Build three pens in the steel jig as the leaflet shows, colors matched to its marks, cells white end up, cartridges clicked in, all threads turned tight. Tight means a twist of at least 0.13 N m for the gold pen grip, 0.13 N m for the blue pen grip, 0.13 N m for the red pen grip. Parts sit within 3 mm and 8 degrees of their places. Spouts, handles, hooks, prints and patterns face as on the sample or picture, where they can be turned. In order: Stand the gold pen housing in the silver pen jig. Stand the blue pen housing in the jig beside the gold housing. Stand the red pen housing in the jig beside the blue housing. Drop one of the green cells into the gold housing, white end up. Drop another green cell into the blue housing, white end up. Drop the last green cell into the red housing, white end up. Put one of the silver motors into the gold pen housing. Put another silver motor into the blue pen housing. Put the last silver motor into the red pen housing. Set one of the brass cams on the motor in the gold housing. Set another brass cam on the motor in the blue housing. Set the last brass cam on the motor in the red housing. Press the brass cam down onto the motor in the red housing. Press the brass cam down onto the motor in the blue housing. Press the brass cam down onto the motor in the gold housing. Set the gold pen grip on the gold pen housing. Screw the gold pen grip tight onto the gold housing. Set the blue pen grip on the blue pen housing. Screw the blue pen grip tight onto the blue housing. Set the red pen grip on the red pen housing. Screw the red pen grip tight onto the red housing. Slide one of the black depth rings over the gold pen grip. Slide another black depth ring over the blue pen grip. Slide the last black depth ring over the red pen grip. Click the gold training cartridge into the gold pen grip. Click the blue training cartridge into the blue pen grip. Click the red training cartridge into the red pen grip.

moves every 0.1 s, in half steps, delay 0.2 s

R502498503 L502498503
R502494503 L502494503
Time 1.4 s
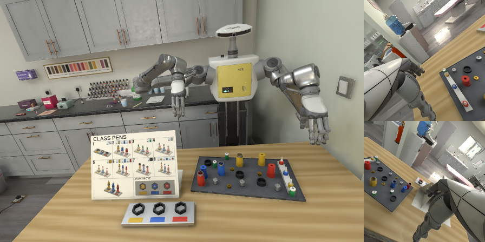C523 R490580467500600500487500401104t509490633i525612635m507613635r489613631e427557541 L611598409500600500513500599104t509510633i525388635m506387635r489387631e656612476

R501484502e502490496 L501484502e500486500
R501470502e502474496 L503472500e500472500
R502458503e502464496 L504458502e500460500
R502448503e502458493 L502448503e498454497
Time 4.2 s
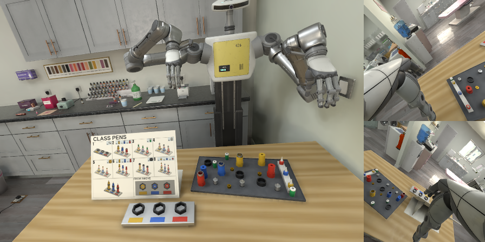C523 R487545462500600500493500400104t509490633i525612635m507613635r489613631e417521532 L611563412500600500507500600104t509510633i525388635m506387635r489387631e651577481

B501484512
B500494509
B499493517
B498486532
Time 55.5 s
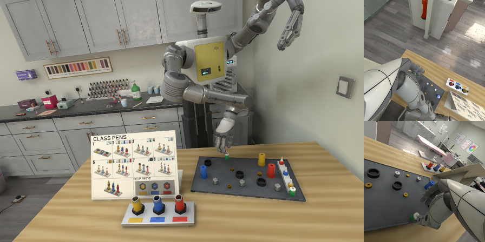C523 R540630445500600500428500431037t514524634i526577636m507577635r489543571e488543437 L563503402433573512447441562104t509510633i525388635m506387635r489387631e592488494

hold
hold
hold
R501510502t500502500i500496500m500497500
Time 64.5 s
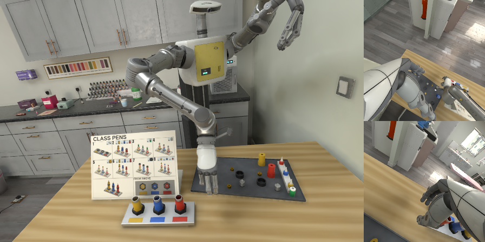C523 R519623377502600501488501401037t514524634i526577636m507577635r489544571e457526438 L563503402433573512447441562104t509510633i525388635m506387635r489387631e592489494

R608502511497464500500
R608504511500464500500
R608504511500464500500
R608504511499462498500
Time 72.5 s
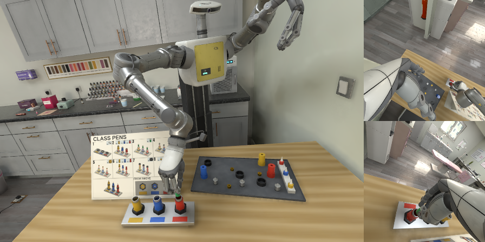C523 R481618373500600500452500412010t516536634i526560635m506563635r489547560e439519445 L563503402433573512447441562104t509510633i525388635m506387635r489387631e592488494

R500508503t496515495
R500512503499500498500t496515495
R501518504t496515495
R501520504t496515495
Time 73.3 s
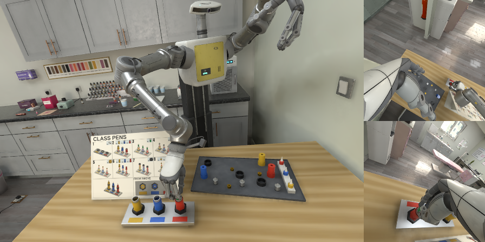C523 R482625373502600499453500412010t516536634i526560635m506563635r489547560e440523445 L563503401433573512447441562104t509510633i525388635m506387635r489387631e592488494

Rt495515495
R501496504t495515495
Rt497507498i499496499m500496499
Rt500501500i500499500m500499500
Rt500499500i500501500m500501500
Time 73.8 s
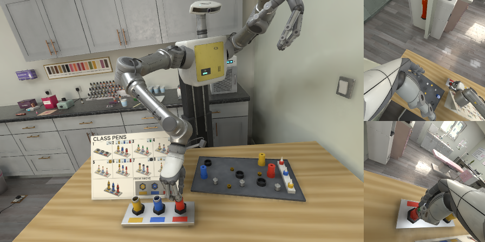C523 R482625373502600499453500412010t516536634i526561635m506563635r489547560e440523445 L563503402433573512447441562104t509510633i525388635m506387635r489387631e592488494

hold
Rt500500499i500501499m500501499
Rt500499500i500501500m500501500
Rt499495500i500505500m500506500
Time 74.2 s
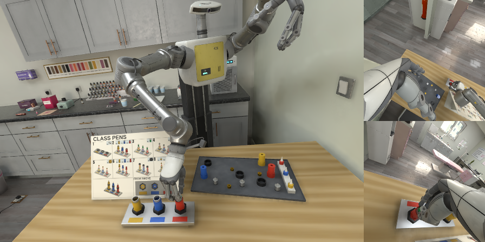C523 R482625373502600499453500412014t516534634i526562635m506565635r489547560e440523445 L563503401433573512447441562104t509510633i525388635m506387635r489387631e592488494

Rt499492500i499513500m500510500r500498505
Rt498490500i500514500m500511500r500499505
Rm501508500r500499506
Rt499497500r500499505
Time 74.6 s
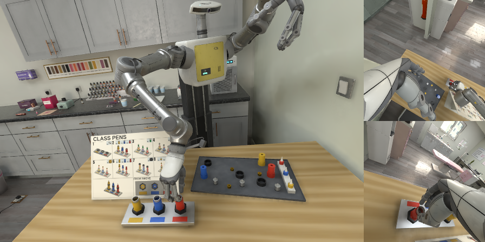C523 R482625373502600499453500412032t515526634i525573635m506574635r489545564e440523445 L563503402433573512447441562104t509510633i525388635m506387635r489387631e592488494

Rr500499505
R505490506i500501500r500498504
R512476513500502500500
R532472529501510502500
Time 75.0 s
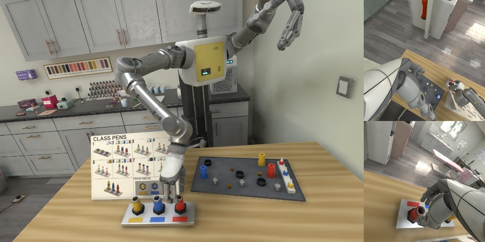C523 R482625373502600499453500412039t514523634i526578635m507578635r489544570e440522445 L563503401433573512447441562104t509510633i525388635m506387635r489387631e592488494

R557484552501518502500e535496483
R576500568501524502500
R587510575501528502500
R588518576502530503500
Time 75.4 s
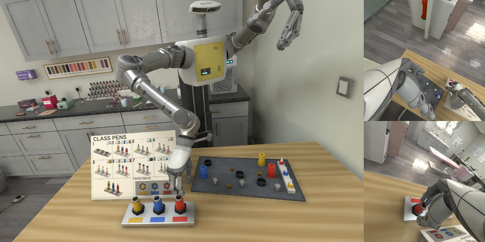C523 R492622382502600499443500418039t514523634i526578635m507578635r489543571e445521442 L563502402433573512447441562104t509510633i525388635m506387635r489387631e593489494

R588520576502530503500
R584524574501528502500
R579528571501526502500
R564532557501522502500
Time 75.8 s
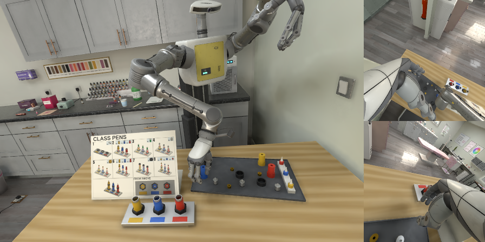C523 R510626396501600499427500432039t514523634i526578635m507578635r489543571e460528438 L563503402433573512447441562104t509510633i525388635m506387635r489387631e593489494

R541532537501514502500
R519526521
hold
hold
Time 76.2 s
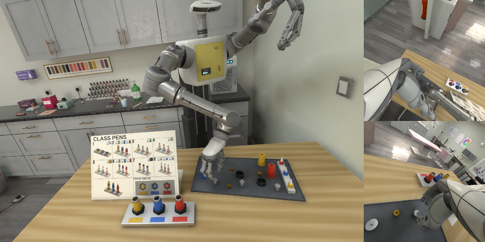C523 R519633405500600500420500440039t514523634i526578635m507578635r489543571e470535437 L563503402433573512447441562104t509510633i525388635m506387635r489387631e593489494

R500496503
hold
R502506503t500503500i500496500m500497500
R501520502t501504500i500495500m500495500
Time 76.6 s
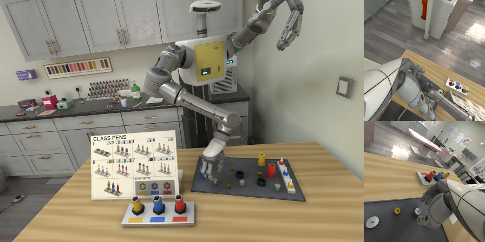C523 R519633405500600500420500440039t514523634i526578635m507578635r489543571e470535437 L563503402433573512447441562104t509510633i525388635m506387635r489387631e593489494

R501530502t501504500i500495500
R500532503t501504500i500495500m500495500
R500524503i500495500m500495500
R500512503t500503500i500495500m500495500
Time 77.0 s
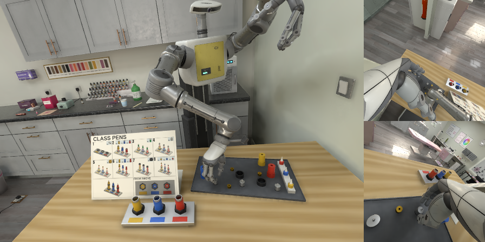C523 R519639405500600500420500440029t515528634i526572635m507573635r489543571e472539437 L563503402433573512447441562104t509510633i525388635m506387635r489387631e593489494

R501504504t500503500i500495500m500495500
Rt501503500i500495500m500495500
Rt501503500i500495500m500495500
R501498502t501504500i500494500m500495500
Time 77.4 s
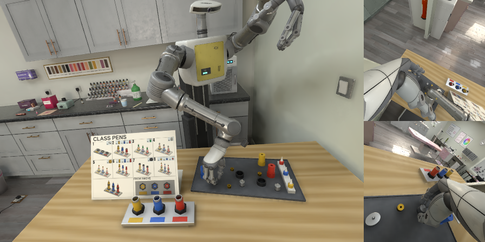C523 R519641405500600500420500440019t515531634i526566636m507566635r489543571e472540437 L563503402433573512447441562104t509510633i525388635m506387635r489387631e593489494

Ri500494500m500495500
Rt500502499i499498499m500499499
Rt501509498i498497498m499497498r500500498
Rt501516495i498494497m499494497r500500497
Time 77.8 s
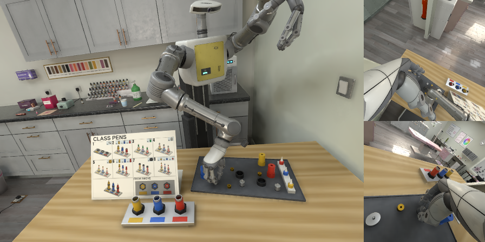C523 R519641405500600500420500440015t515532634i526562636m507563636r489543571e472540437 L563503402433573512447441562104t509510633i525388635m506387635r489387631e593489494

Rt502517495i498492497m499493497r500500497
Rt501516495i499491497m500492497r500500497
Rt501516496r500500497
Rt501515496r500500497
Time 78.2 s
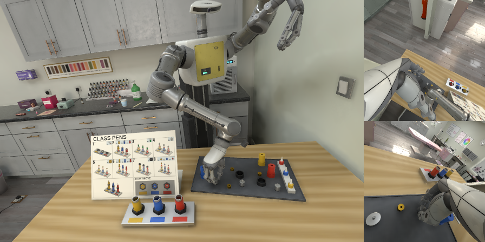C523 R519641405500600500420500440012t516534634i526562635m506562635r489543568e472540437 L563503402433573512447441562104t509510633i525388635m506387635r489387631e593489494

R500490503t501516495r500501497
R500478503t501516495r500501497
R492464496t501516495r500501497
R480452487t501516495r500501497
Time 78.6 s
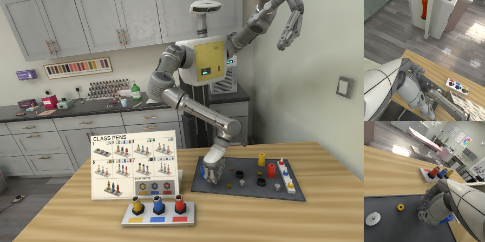C523 R519639405500600500420500440012t516534634i526562635m507562635r489544563e471539437 L563503402433573512447441562104t509510633i525388635m506387635r489387631e593489494

R461444475t501516495
R437446460t501516495r500501499
R420454448t501516495r500502499
R411462442t501516495
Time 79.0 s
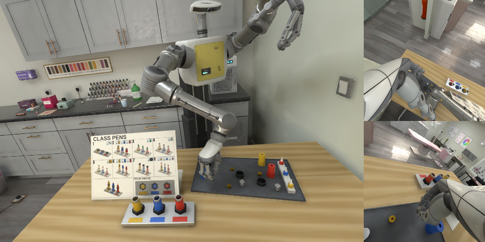C523 R509628398500600500420500440012t516534634i526562635m507563635r489545561e463531437 L563503402433573512447441562104t509510633i525388635m506387635r489387631e593489494

R406468443t500516495
R403470448500500500500t500516495
R400470458t500516495
R396470466t500516495
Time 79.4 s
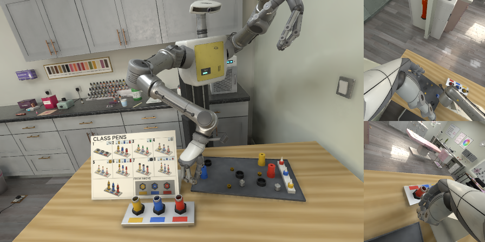C523 R491623387500600500420500440012t516534634i526562635m507563635r489547560e450524441 L563503401433573512447441562104t509510633i525388635m506387635r489387631e593489494

R393472471t500516495
R392472477t500516495
R391472482t500516495
R391474485t500516495
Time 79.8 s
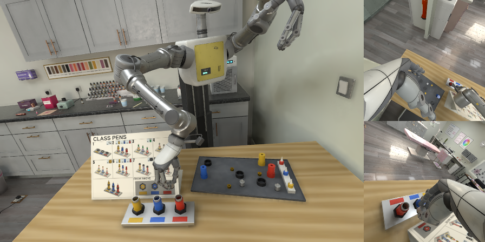C523 R469618380500600500420500440012t516534634i526562635m507563635r489547560e437519447 L563503402433573512447441562104t509510633i525388635m506387635r489387631e593489494

R393490488t500516495
R400508488t500516495
R424524492498498501500t500516495
R460532497t500516495
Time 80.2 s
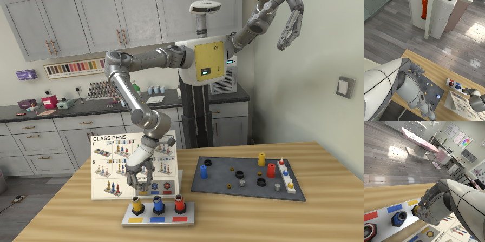C523 R446616376500600500420500440012t516534634i526562635m507563635r489547560e427516453 L563502402433573512447441562104t509510633i525388635m506387635r489387631e593489494

R486526501t500516495
R500512503t500516495
Rt500516495
Rt500516495
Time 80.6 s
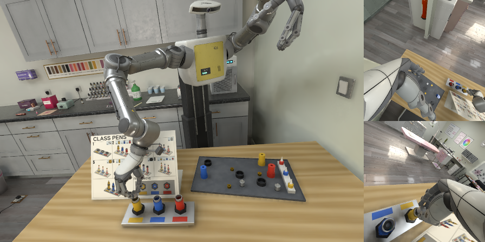C523 R440622375500600500420500439012t516534634i526562635m507563635r489547560e426519453 L563503401433573512447441561104t509510633i525388635m506387635r489387631e593489494

Rt500516495
R497498502505500494500t500516495
R493504500517500482500t500516495
R492504499517500479500t500516495
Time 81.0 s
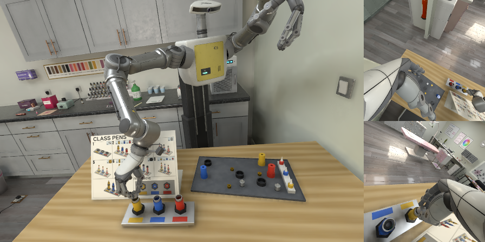C523 R440622375501600501420502439012t516534634i526562635m507563635r489547560e426519454 L563502402433573512447441562104t509510633i525388635m506387635r489387631e593489494

R496502498509500488500t500516495
R500500500502506496500t500516495
R500498503501518502500t500516495
R500498503501526504500t500516495
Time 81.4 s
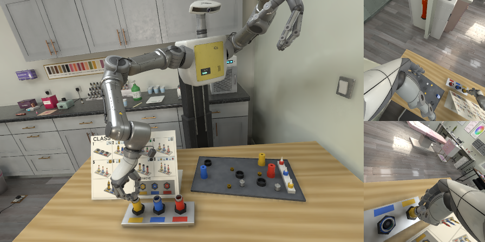C523 R440623375511599509420514441012t516534634i526562635m507563635r489547560e426521454 L562503401433573512447441562104t509510633i525388635m506387635r489387631e593489494

R501498502499528508500t500516495
R504502505492528513500t500516495
R507502510489528518500t500516495e537506477
R508504511489522518500t500516495
